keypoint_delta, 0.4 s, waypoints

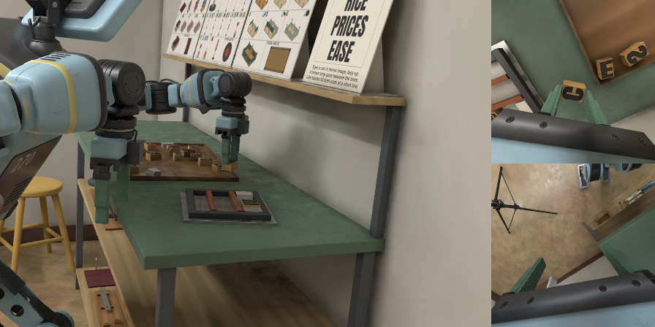R -202 292 904, 0 100 0, 5 0 100, 110. L -17 329 1524, 1 100 0, 43 -1 90, 41. Base. Camera 410, 2 22 98, 100 -8 0

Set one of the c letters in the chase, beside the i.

R500500500 L532501383516501473483501528 B500500500
